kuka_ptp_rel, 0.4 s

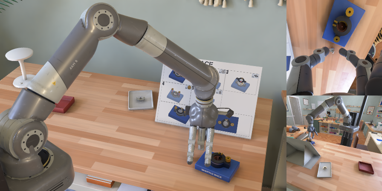R joints -1 49 -33 91 21 59 87, 634 -169 108, 4 1 -100, -86 -50 -4, 26, tips 0 -26 176, 30 124 157, 0 23 178, -30 124 157. Torso joints 907. Base. Camera -293 -786 1013, 60 59 -54, 69 -73 -3

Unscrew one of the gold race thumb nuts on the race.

PTP_REL {A1 -5.89, A2 6.16, A3 -11.70, A4 -2.95, A5 7.39, A6 8.09, A7 37.81}
GRIP(25.8)
